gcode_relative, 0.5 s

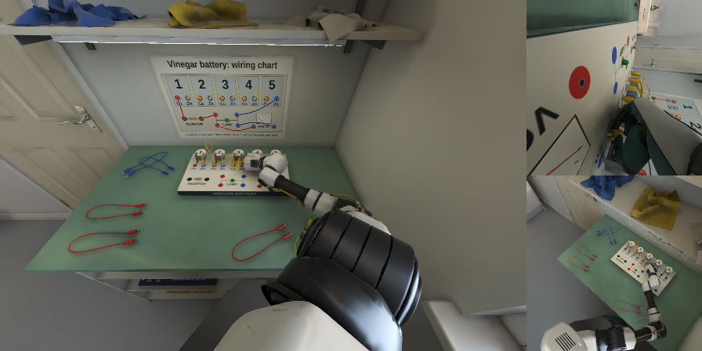R 502 -543 890, 50 -61 -61, 77 64 0, 0, tips 9 37 104, 19 55 108, 6 45 63, -10 43 56, -22 42 51. Base. Head -50 45. Camera 50 -67 1483, 44 -54 -72, -77 -64 1

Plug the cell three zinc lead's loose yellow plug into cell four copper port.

G91 G1 X1.5 Y-0.8 Z16.9 A0.0 B0.0 C0.0 S12.9
M100 (thumb) -6.0 -27.8 10.9
M100 (index) -4.9 28.2 10.3
M100 (middle) 0.0 -0.2 4.5
M100 (ring) 0.1 -0.3 3.1
M100 (little) -0.5 0.4 2.7
